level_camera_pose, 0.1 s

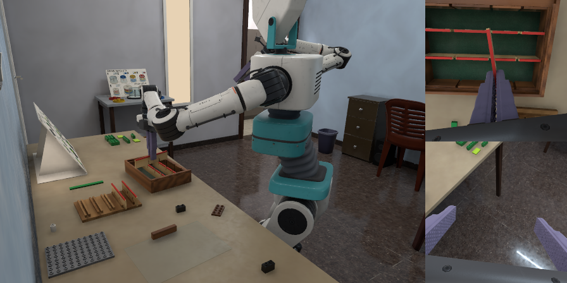R 153 176 1618, -63 73 25, 47 11 87, 128. L -241 442 1182, 0 100 0, 73 0 -68, 3. Base. Camera 553, 0 30 95, 100 -1 0
R538544655437573525547511587128 L440611545500600500573500432003 B500500500

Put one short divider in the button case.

L444612551500600500563500422000
